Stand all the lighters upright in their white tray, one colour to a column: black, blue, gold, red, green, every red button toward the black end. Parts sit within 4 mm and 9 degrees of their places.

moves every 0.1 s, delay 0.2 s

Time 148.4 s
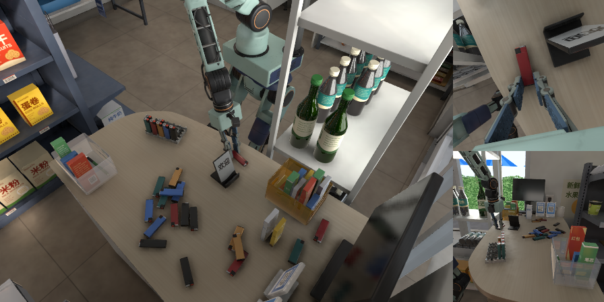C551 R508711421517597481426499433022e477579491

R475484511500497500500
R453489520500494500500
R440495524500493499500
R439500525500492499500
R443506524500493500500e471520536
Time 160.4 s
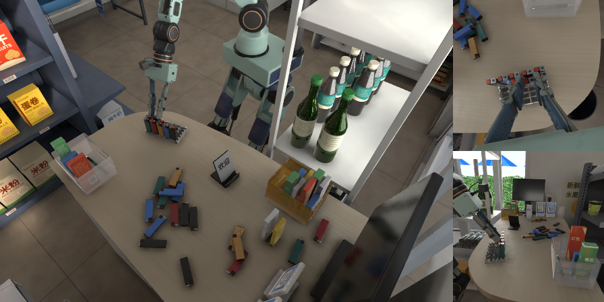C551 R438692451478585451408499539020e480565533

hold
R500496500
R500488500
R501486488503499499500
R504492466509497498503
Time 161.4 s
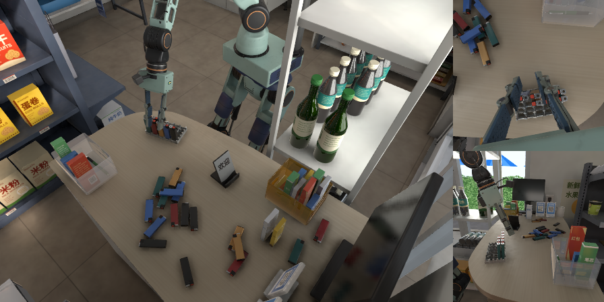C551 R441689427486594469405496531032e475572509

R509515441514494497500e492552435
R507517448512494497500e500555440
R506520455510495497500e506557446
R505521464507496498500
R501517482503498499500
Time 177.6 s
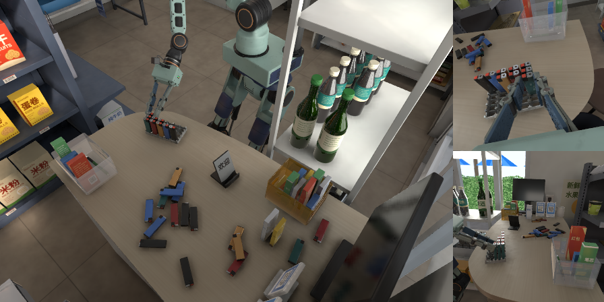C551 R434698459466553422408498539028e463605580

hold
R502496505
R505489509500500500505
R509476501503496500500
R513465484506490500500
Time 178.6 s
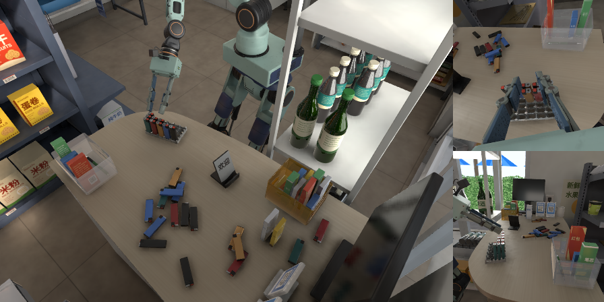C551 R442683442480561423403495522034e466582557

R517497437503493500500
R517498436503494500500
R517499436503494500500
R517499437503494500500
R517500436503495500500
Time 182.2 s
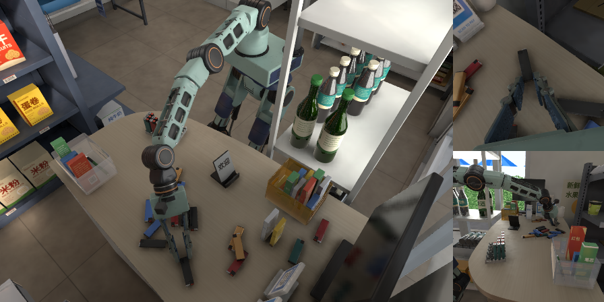C551 R470707327519574436405499470022e486635453

R477475560502485500500
R477483564502483500500
R477490564502483500500
R476494564502483500500
R475497565502482499500
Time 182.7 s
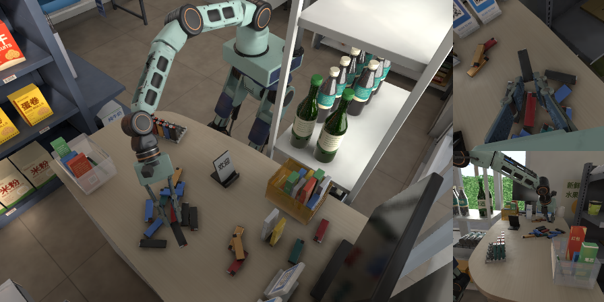C551 R460696355531576443414498450022e466613474

R475500565501482499500
R476503564500482499500
R476506564500483498500
R476511564500483498500
R476516562500483498500
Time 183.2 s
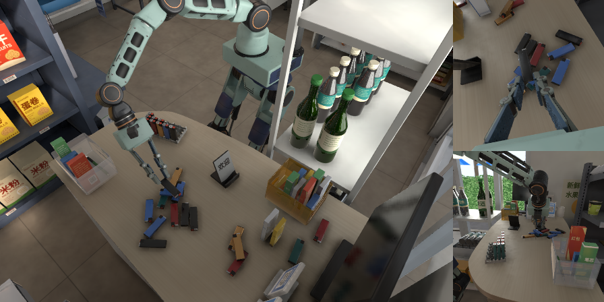C551 R447696390547577457434499425022e453611493

R478523557499485498500
R482527548499487498500
R489523529500492499500
R496515510
R500509500
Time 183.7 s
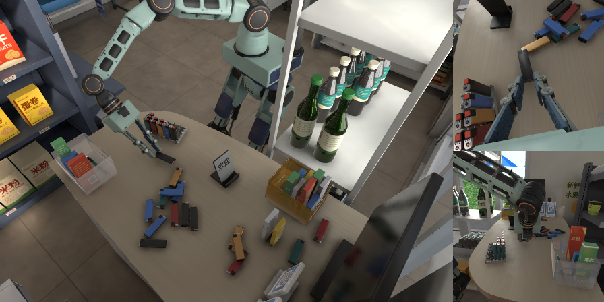C551 R436706420559575470456499410022e446621503

R500507499500500500511
R500504500
hold
R500500500
hold
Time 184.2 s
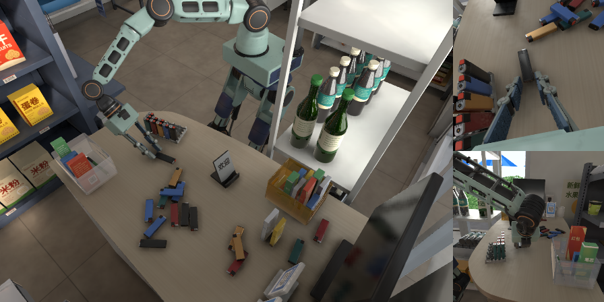C551 R436710421560575471457500410033e446623503

hold
R500492500
R502484499501500503500
R510483495507500515500
R518487491514500528500
R523492490517500535500
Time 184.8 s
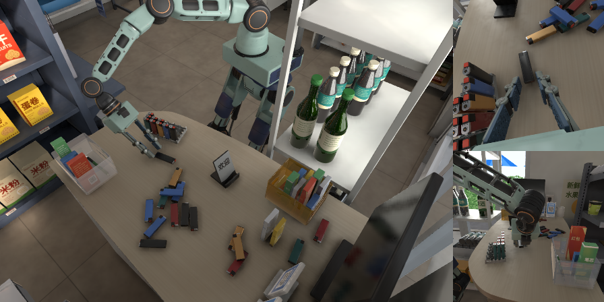C551 R436706421556578472456499410034e449613502

R523495490518500537500
R522497490517500536500
R522498489516499534500
R520502490516500533500
R519505490515500532500
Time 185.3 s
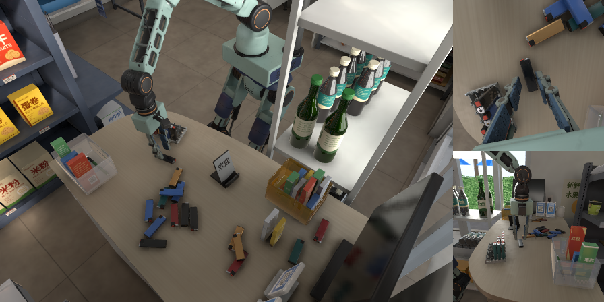C551 R449703415497600501456499410034e481584479

R513507493510500521500
R504508497504500508500
R498507501
hold
hold
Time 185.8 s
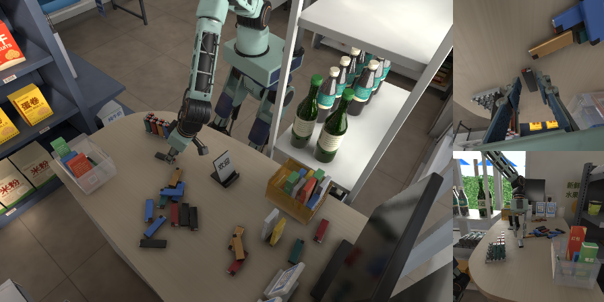C551 R455705411462591518456499410034e499588465

hold
R499506501
R499510501500499500500
R499510500
R500507500500500500480
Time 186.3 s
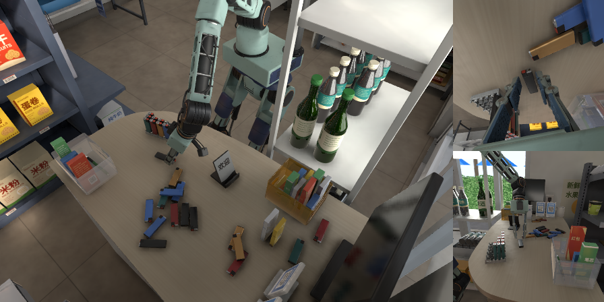C551 R455707411462591518456499410034e498589464

R500504500
hold
hold
hold
hold
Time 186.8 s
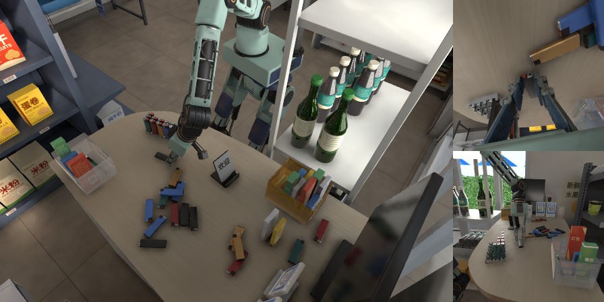C551 R455710411461590518457499410023e498590463

R500499500
R500491500
R498482502498500497500
R489477508492500483500e477477532
R478477515485501469500e457476548
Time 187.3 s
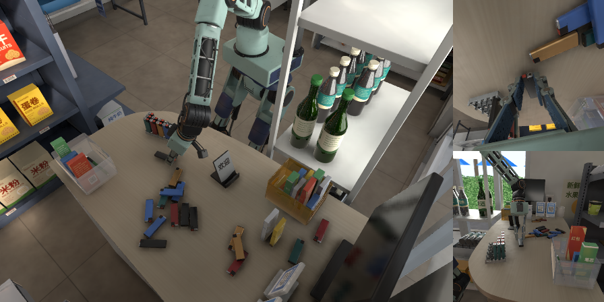C551 R455706412463591517457499410022e498587465

R473481516482501464500e446489552
R474486514481501465500e439507550
R475490513481501464500
R472489515480501460500
R472490516480501459500
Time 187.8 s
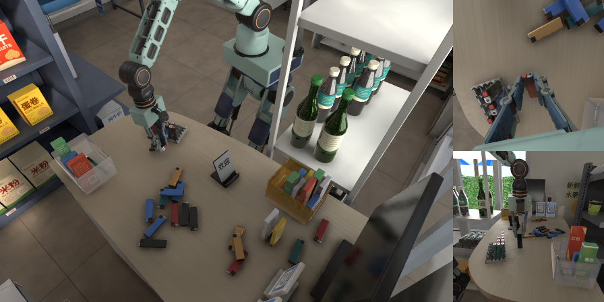C551 R443697420522597487455498411022e469586491

R473491515480501460500
R477494513482501465500
R482500511486501471500
R488505509489501478500
R495510506494500488500
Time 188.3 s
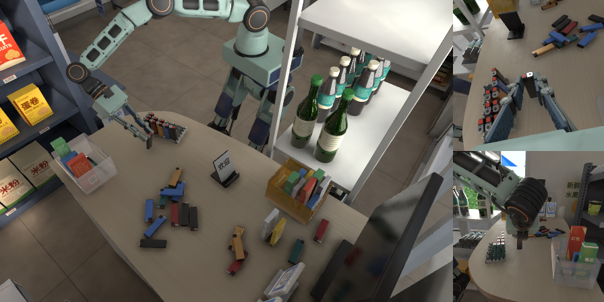C551 R430693428574554460453500412022e445628504

R499511502
R501510500
R500508500500500500518
hold
R500502500
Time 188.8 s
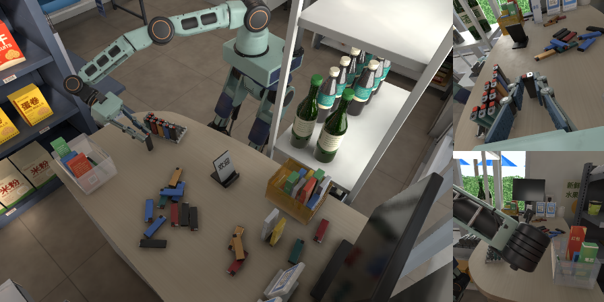C551 R428698429580543458453500412025e445643502

hold
hold
hold
R500499500503500505500
R500498499506500511500
R501495500510500520500
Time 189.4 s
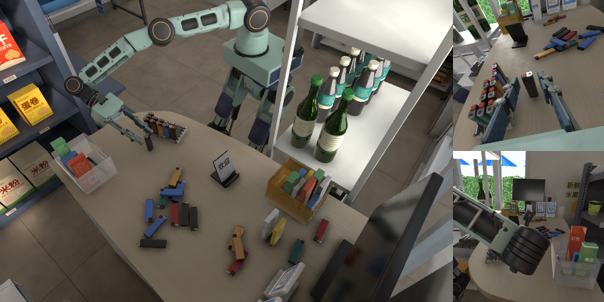C551 R428699429579544458453500412041e444640502

R501496500515500528500
R502495500518500535500
R503496499520500538500e541417486
R502496500516500532500e540439483
R501497499511500522473
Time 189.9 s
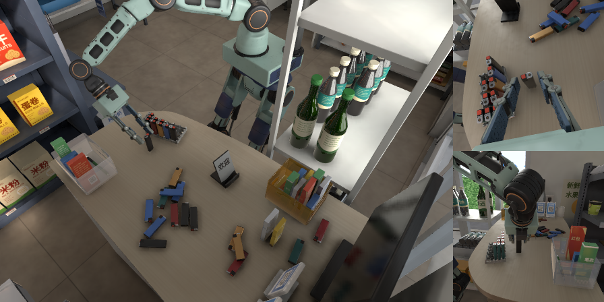C551 R429697429548584474453500412041e455599501

R500499500506500511500
hold
hold
hold
hold
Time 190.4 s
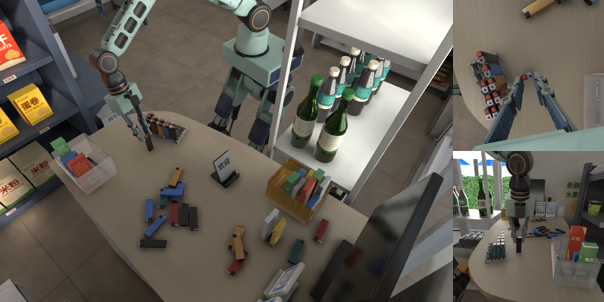C551 R429696429522597487453499412023e464589497

hold
hold
R500491500
R500480501500502500500
R503462502498509498500
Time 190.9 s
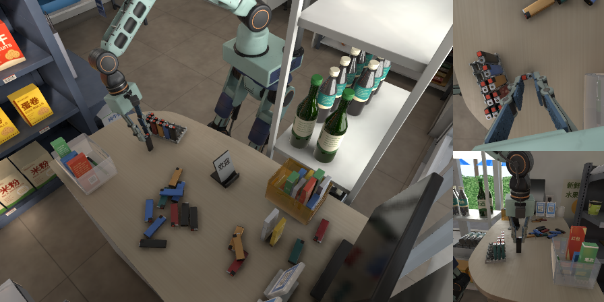C551 R429694429522597488453500412022e465588497

R508447505495518494500
R516443510494526492500
R525450513495531490500
R537466517496535490500
R547483521498539491500
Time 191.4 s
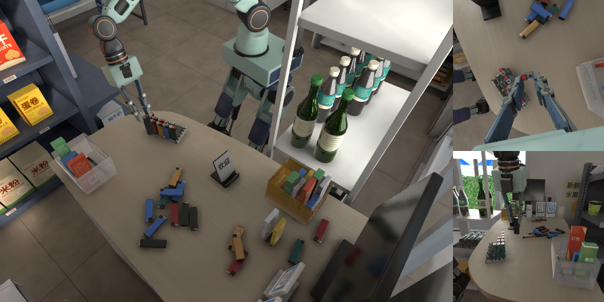C551 R436669432523593471423499436022e476571510

R551498522500540494500
R548510520502539497500
R540528516503539500500
R529542512504535502500
R517548506503529503500
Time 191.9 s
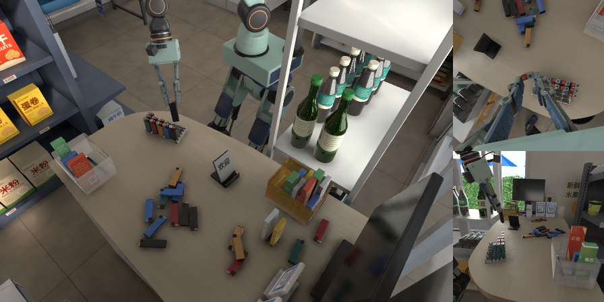C551 R462671443501591458400505506022e508553521

R509546501501522504500
R504531497500512503500
R500514496
R499504497
R499501499
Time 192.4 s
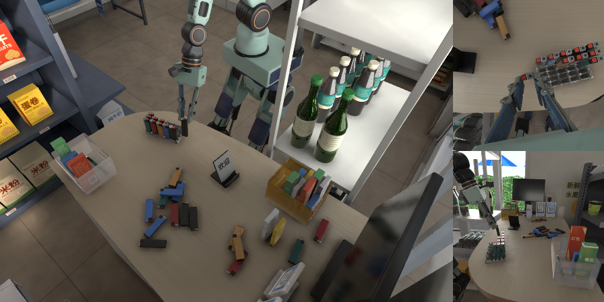C551 R466690443483591462408500539022e505555512

hold
R500500500
R498500501
R484501506
R472502510
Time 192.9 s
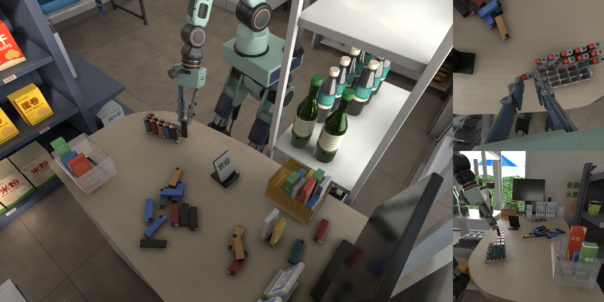C551 R466690443484591462408500539022e505556512

R478502508
hold
hold
hold
hold
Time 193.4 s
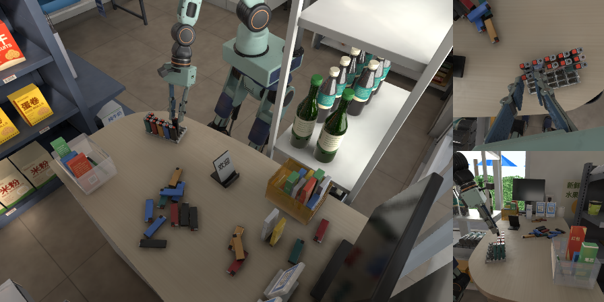C551 R458691446484591462408500539022e499557514

R500501500
R500502500
R500503501
R501504501501500500500
R500505499502500499500
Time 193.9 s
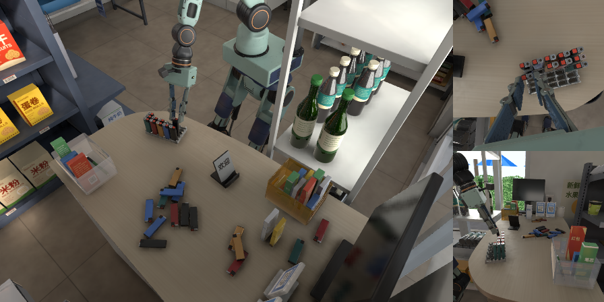C551 R458692446484591462408500539022e499557514

R499505497504500498500
R499504497506500498500
R499504497506500498500
R498504497505501498500
R498503496505500498500
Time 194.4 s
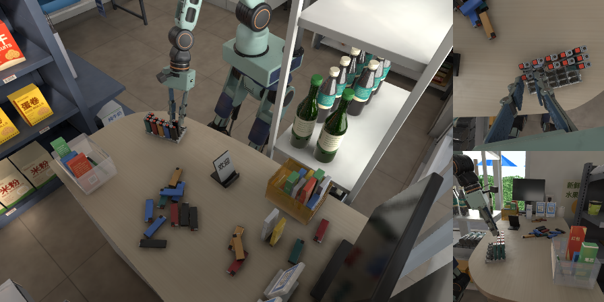C551 R458694445487594469408500539022e500558507

R498501495504500499500
R498500496503500499500
R499500498502500500500
hold
R500500500
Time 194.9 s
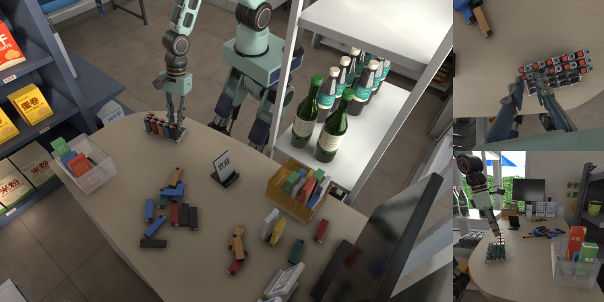C551 R457695443489596475408500539022e501560502

hold
R500500500500500499510
R500500500500500499506
R500500500500500500500
hold
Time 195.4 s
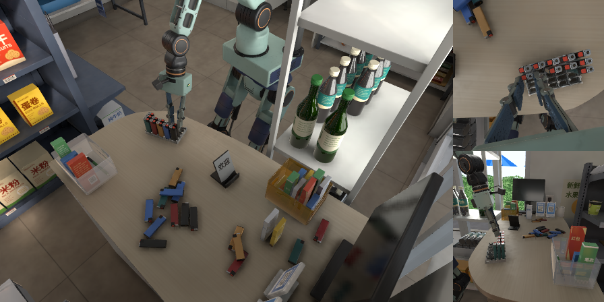C551 R457695443490596476408500539028e500560502

R500499500
R500492502
R501484502500498501505
R501479493502491503500
R501480481505481504500
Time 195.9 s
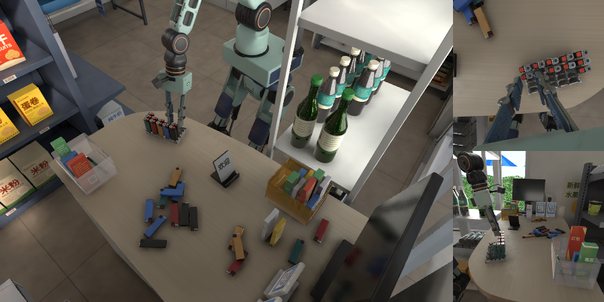C551 R457691443489596475408499538030e503559504

R498491466507471504500
R496504455508464505500
R495511451508461505500
R496510450508460505500
R495509451507460504500
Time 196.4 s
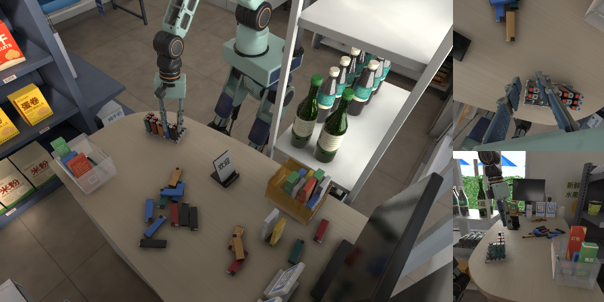C551 R455688424493598483402490482034e498565493

R496509451506461503500
R495510450506460503500
R496511450505460502500
R495513451505461501500
R495515452504462500500
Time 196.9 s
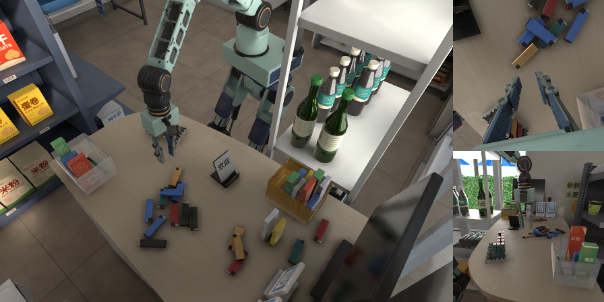C551 R453693397497600494443493418034e486586474

R496518457503466499500
R496519467502473500500
R498516481501484500500
R499511492
R499504498
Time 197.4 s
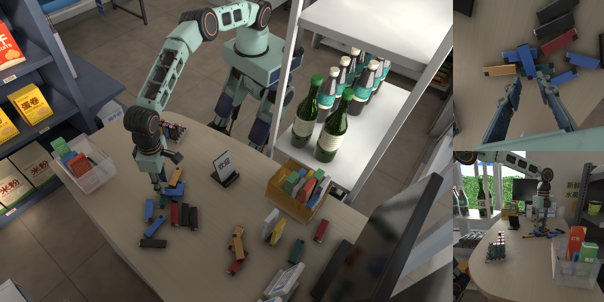C551 R451703378500600501495501400034e484618457

hold
hold
R499500500
hold
hold
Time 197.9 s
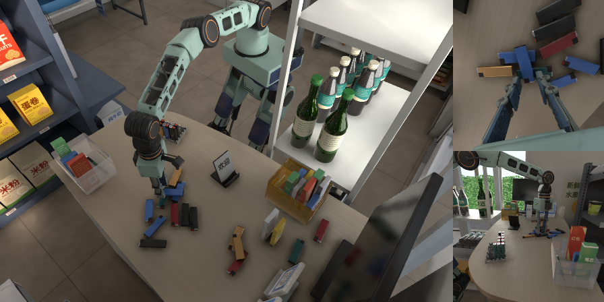C551 R450704378499600500495500400034e484618457

R500501500
R500503500499502500500
R500505500
R499504500
R500505500
R500506500
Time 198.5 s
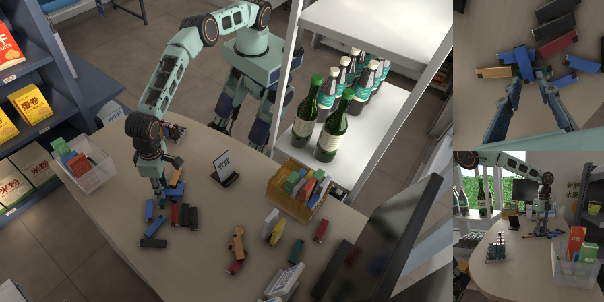C551 R450705378500600499493499400034e483618457

R500506500
R500504500
R500502500
R500501500500500500480
R500500500
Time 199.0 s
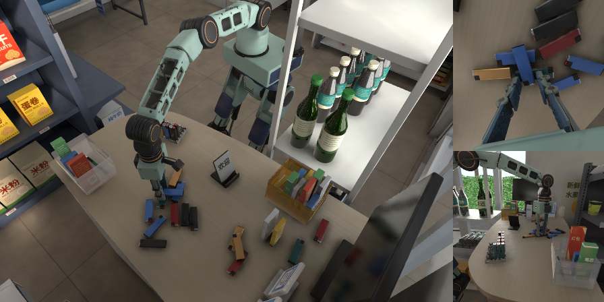C551 R450707378499600499493499400033e483619457

hold
hold
hold
hold
hold
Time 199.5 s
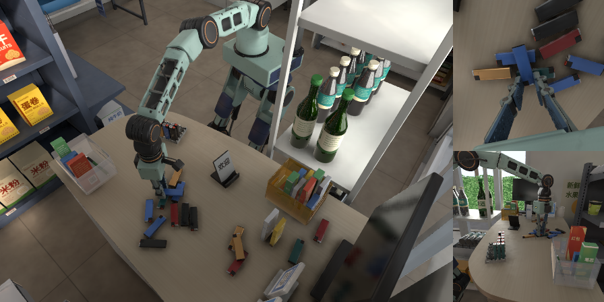C551 R450707378499600499493499400022e483619457

R500492500
R499484501499503499500
R498481505496517495500
R497484508492531489500
R496489510491538485500
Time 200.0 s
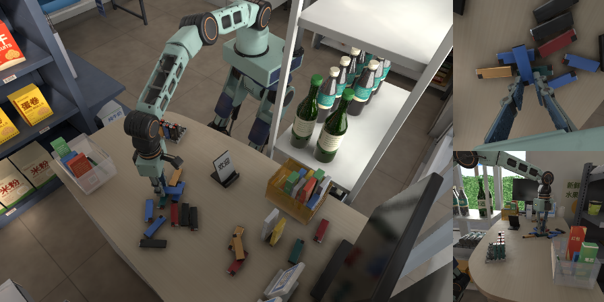C551 R450702378502600497482497402022e482614460

R496493511493539484500
R496495510495539482500
R496496510496538480500
R496496510498537479500
R496496510500535477500
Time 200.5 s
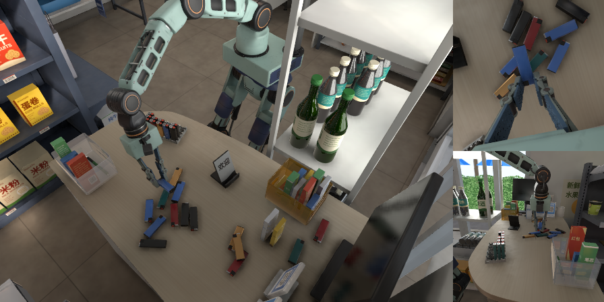C551 R448698384522594474420502440022e471602474

R496497510501534476500
R496498510502533474500
R497497510503532473500
R497497510505531471500
R497498510507529470500
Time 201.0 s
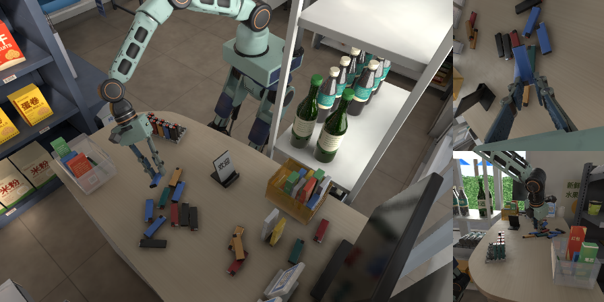C551 R446697390540580455411545500022e461602486

R496498510507527469500
R496498510508526468500
R497498510509524466500
R497498510511522465500
R497498509512520464500
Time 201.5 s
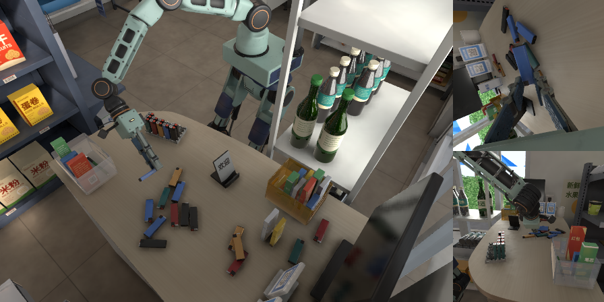C551 R444696395555558440464581545022e453610495

R497498509512518464500
R497499509513517463500
R498498509513514463500
R498498509514512462500
R498499508514509461500
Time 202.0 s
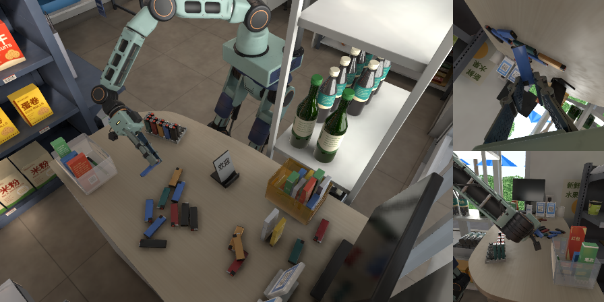C551 R443694400564531430538566564022e447621500

R498500508514507461500
R498503508514504463500
R498507508513502466500
R499510504508501480500
R500510501
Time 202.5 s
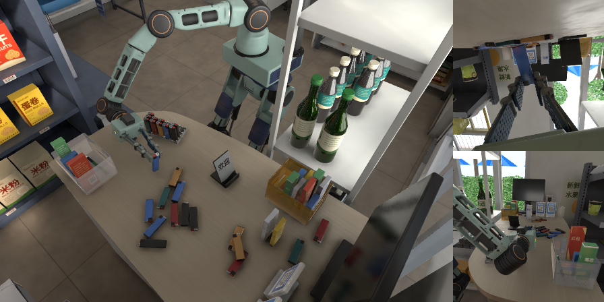C551 R442695405568503427573506568022e445638501

R501508500
R500507500500500500518
R500504500
hold
hold
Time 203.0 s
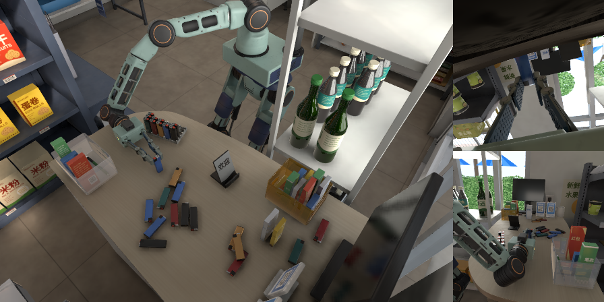C551 R441699405568500426574500568031e445644501

hold
hold
R500499500505500505500
R500497500512500511500
R500493500520500519500
R501493500527499525500
